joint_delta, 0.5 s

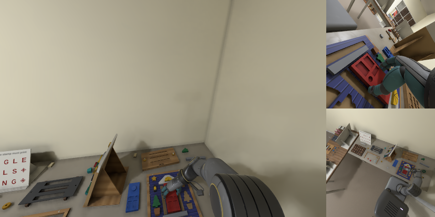R joints 8 5 -6 131 48 61 -136, 353 46 30, 9 6 -99, 0 100 6, 53, tips 13 7 105, 20 73 105, 6 73 105. Torso joints 414. Base. Camera 30 143 643, 91 -15 -39, -17 -99 0

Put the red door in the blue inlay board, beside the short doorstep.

R491488506510484470515485t500520498i499491500m499490499 B500500500
